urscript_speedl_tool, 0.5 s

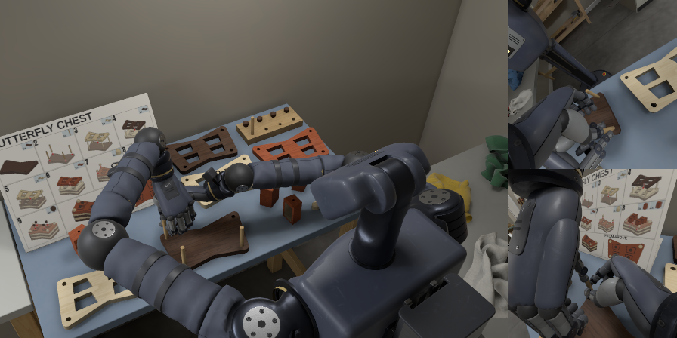R -213 1079 886, -50 62 -61, -77 0 63, 0, tips 15 37 124, 15 59 127, 7 44 67, -10 42 59, -21 41 54. L -201 1048 860, -10 99 14, -57 -17 80, 34, tips 15 -21 125, 21 -70 125, 4 -70 125, -12 -71 122, -27 -72 109. Base. Camera 1147, 1 71 71, 100 -1 0

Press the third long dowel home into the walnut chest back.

speedl(in_tool([0.026, 0.000, -0.024, 0.00, 0.00, 0.00]), a=5) # right
rq_move(217) # right
set_thumb([0.000, -0.019, 0.000]) # right
set_index([-0.002, 0.025, -0.003]) # right
set_middle([0.000, 0.000, 0.008]) # right
set_ring([-0.002, 0.000, 0.005]) # right
set_little([0.000, 0.001, 0.003]) # right
speedl(in_tool([0.002, 0.006, -0.077, 0.00, 0.00, 0.00]), a=5) # left
rq_move(187) # left
set_thumb([-0.002, -0.001, -0.001]) # left
set_index([0.000, 0.000, 0.000]) # left
set_middle([0.000, 0.000, 0.000]) # left
set_ring([0.000, 0.000, 0.000]) # left
set_little([0.000, 0.000, 0.000]) # left
set_base([0.000, 0.000, 0.000])
